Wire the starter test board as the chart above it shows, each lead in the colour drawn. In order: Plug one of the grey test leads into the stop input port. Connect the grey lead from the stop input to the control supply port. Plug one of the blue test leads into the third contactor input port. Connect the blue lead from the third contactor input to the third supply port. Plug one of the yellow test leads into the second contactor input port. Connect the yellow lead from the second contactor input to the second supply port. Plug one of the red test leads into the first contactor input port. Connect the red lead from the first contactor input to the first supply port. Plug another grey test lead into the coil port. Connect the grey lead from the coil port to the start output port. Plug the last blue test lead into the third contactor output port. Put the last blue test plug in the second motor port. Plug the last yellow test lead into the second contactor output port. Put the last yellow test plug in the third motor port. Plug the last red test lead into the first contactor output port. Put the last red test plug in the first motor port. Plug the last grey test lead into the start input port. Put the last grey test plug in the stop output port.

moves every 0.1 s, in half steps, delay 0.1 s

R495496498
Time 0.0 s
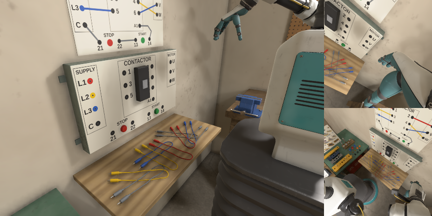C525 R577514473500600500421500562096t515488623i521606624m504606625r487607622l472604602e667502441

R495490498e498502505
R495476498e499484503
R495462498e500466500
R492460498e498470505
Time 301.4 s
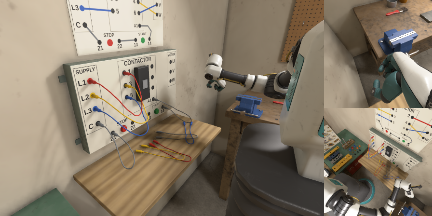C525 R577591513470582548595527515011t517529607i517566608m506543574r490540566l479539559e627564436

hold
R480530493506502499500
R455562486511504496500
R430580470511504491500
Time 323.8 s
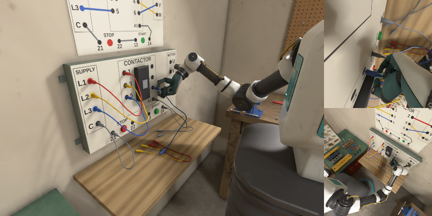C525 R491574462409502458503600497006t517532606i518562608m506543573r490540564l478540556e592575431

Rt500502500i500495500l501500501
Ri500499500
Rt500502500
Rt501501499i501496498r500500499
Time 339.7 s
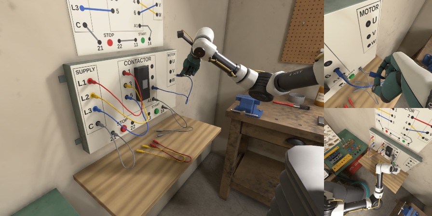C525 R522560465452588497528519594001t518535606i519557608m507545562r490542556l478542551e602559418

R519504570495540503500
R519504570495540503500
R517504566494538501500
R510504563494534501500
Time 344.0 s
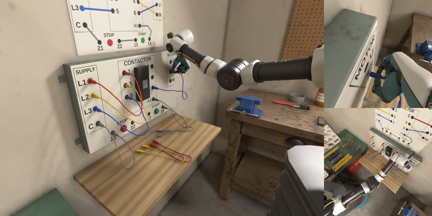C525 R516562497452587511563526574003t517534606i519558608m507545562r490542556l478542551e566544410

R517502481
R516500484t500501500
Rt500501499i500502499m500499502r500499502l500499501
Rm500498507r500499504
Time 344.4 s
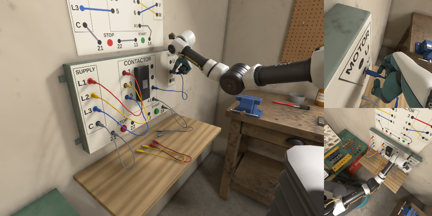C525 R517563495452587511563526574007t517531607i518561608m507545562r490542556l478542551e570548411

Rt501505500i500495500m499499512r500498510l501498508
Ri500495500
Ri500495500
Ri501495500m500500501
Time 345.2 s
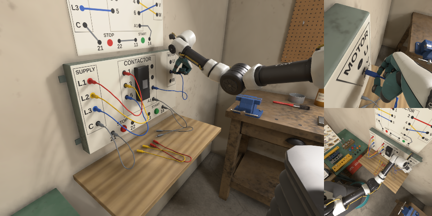C525 R518563495452587510563526574000t518535606i519556608m506543573r490540566l479539559e570548411

Rt501504498i501495498m500500497r500500497l501500497
R497496499m500500497r500500497
R493496504m500500497r500500497l501501498
R490496506t501505498i501495498m500500497r500500497l500500498
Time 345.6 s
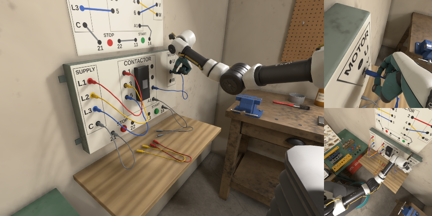C525 R518563495452587510563526573000t517536605i519554607m506544569r490540562l479539555e570548411

R485498506t501507497i501494497m500500497r500500497l500500498
R481498506t502508497i501493497m500500497l500500498
R479498507t503509496i502492496m500500497r500501498l500501498
R479500507t503510495i502490495
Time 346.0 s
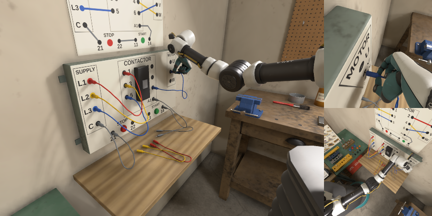C525 R518563496452587511563526573000t515537605i519555607m506544565r491540559l479540553e567545410

R478500506t504511494i502489494m500501498r499501499l500501499
Rr499501499l500501499
hold
Rr500501499
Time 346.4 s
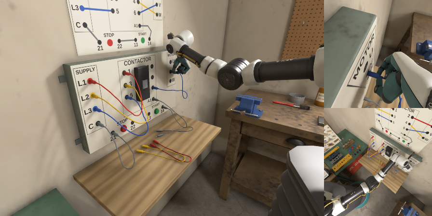C525 R516563497452587511563526573000t513536604i519555607m506545563r490541557l478541551e566543410

R492496498500500500500
hold
R491498500r500502499
R488498502
R486498503
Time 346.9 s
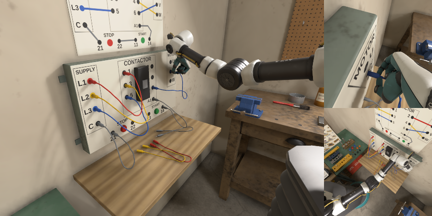C525 R516563497452587511563526573000t513536604i519555607m506545563r490542556l478542551e565543410

hold
hold
R491498500t506511496
R495498496t506507498i502493496m500500502r500499502l500499501
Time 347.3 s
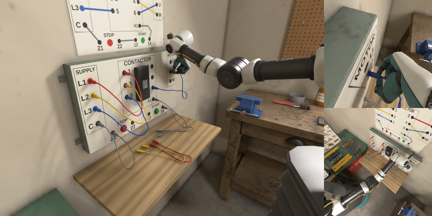C525 R516563498452587511563526573000t512536604i519555607m506545563r490543556l478542551e565542410

R499498494t505499501i500502499m500500504r500499504l501498506
R502496492t505493503i499509500m500499509r500496507l501498505
R507486492t504492503i498509500m500499509r500498507l500499503
R515474489t504493503i498507501m500500506r500499505l500500502
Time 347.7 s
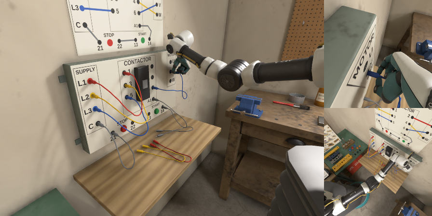C525 R516563497451587511563526573000t514536605i519557607m506544566r490542559l479540554e566545410

R535460480t501498500i499502501r500501503l500500502
R552450470m500500501r500500502
R562434463t499501499i500499500l500500502
R556424457t499500499i500500499
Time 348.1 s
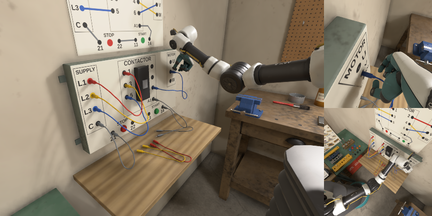C525 R521557494452587511563526573011t518528607i517565608m506544574r490540566l479539558e572548413

R535432448503494501500
R508452440507490501500
R473488428513482499500
R446518418517476502500
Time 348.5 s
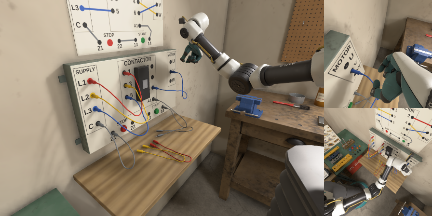C525 R529546487451586512561525575011t517528606i517565607m506544574r490540566l478539559e580550416

R435536410518472504500
R441538407518474504500
R448540403516474505500
R451544401515474506500
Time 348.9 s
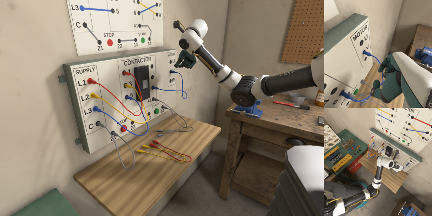C525 R517551469448584514547514587011t517528606i517565607m506544574r490540566l478539559e581563410

R456548403513476507500
R458554406512478505500
R459564415509482504500
R456574426506486503500
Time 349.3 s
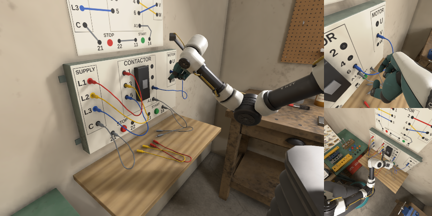C525 R508561450443581513531507595011t517528606i517565607m506544574r490540566l478539559e581577397

R451586443504490502500
R450592457502494499500
R449598467501496497500
R449598474502498496500
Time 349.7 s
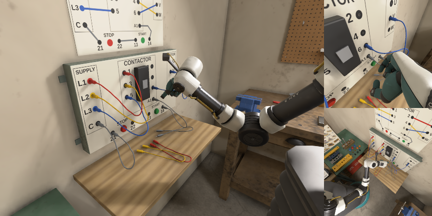C525 R498578438441580512524504597011t517528606i517565607m506544574r490540566l478539559e579587381

R451598479502498495500
R453600478500500496500
R454600476499500494500
R456600472501498493500
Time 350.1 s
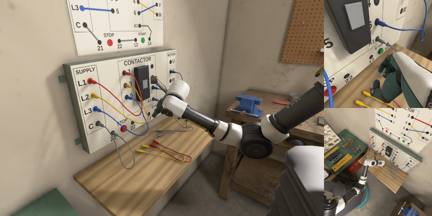C525 R488598433444582511523503597011t517528606i517565607m506544574r490540566l478539559e576590370

R456598467501496493500
R459598461501494493500
R463596454501494493500
R468588452501492493500
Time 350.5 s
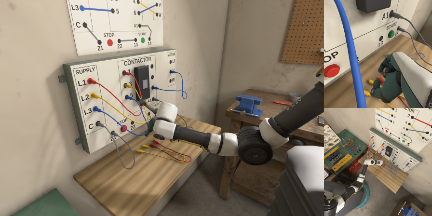C525 R478619427448585510521501598011t517528606i517565607m506544574r490540566l478539559e570590363

R479556466
hold
hold
hold
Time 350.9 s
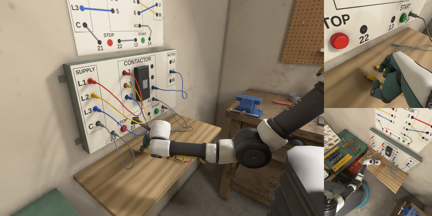C525 R474632421451587508517501598011t517528606i517565607m506544574r490540566l478539559e567588359

hold
hold
R502496499
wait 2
R496514500502506499500
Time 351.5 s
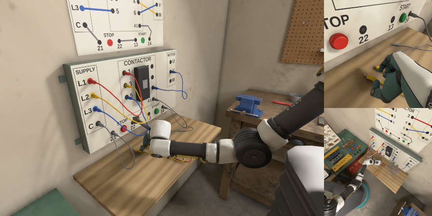C525 R474632421451587508517501598011t517528606i517565607m506544574r490540566l478539559e567589359

R489532501502510499500
R483542503501514502500
R485540502501514502500
R491528496
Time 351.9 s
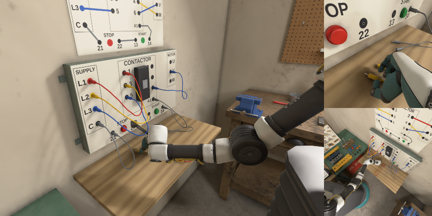C525 R472638422451587511523500597011t517528606i517565607m506544574r490540566l478539559e562585360

R497516490
R501508486
R501506486
R501504490
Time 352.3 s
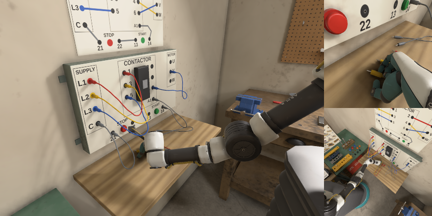C525 R470643421451586514527500596011t517528606i517565607m506544574r490540566l478539559e559582360

hold
hold
Rt500504500i500495500
hold
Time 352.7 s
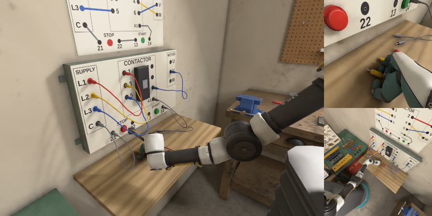C525 R470643420451586514527500596011t517529606i517565607m506543574r490540566l478539559e559582359

hold
Rt500502500i500502500
hold
Rt500502500
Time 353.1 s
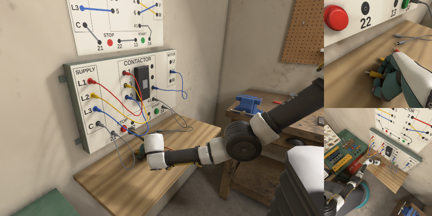C525 R470643420451586514527500596005t518533606i518562607m506543574r490540566l478539559e558582359

Rt500503500
hold
Rt500503500
hold
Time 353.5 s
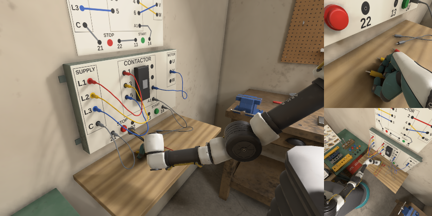C525 R470643420451586514527500596003t518535606i518564607m506543574r490540566l478539559e558582359

hold
Rt500498500i500498500
Rt500504497i501493497m500500498r500500498l501500499
Rt501510494i502488494m500500497r500500497l501500497
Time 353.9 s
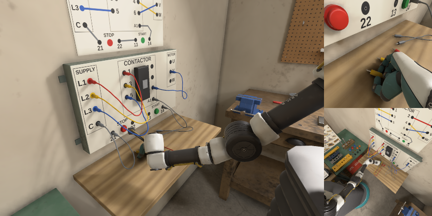C525 R470643420452586514527500596002t518537606i518563607m506543574r490540566l478539559e558582359

R502498496500502500500t501512493i502488494m500500497
Rt500508496i501492497m500500497r500500497l501500497
R501496497t500504499i501496499m500500497r500500497
Rm500500497r500500497l500500498
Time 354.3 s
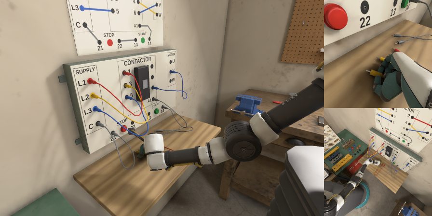C525 R470644420452587514527500596000t518538605i518560606m506544570r490540563l479539556e558582359

Rt500505498i501494498m500500497r500500497l500500498
Rt501507496i501492496m500500497r500500497l500500498
R506494494t501509495i501490495m500500497l500501498
R515486487t501511494i502489495m500500497r499501498
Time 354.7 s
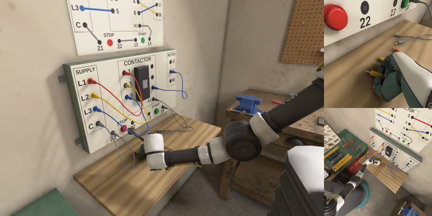C525 R470644420452586514527500596000t518538605i518560607m506544566r491540559l479539553e558582359

R521478481t500507497i501493497l500501499
R525472479t500504498i501496498m500501498r500501498l500501499
R523466480r500501499
R521456484m500501499l500501499
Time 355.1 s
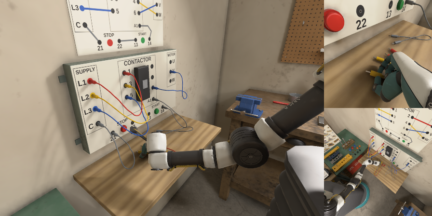C525 R474641417452587514527500596000t518537605i518560607m506544563r490541557l479541552e564587356

R512446489t501506498i501494498r500502499
R506440494
R509444508t501506497i501494497
R526452526i501494497
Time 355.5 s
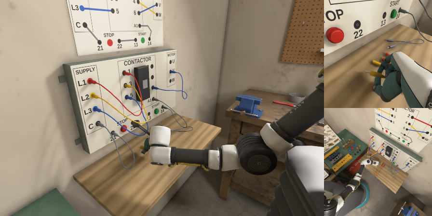C525 R477631415452586514527500596000t518537606i518560607m506545562r490542556l478542551e568590354

R543466540
R553476541
R554484538
R552486535
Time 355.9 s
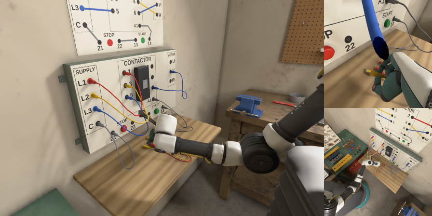C525 R484624422452586514527500596000t518537605i518560607m506545562r490543556l478542551e573592358

R548476532497498502500
R537458525490498506500
R522434515481498511500
R507412505472496516500
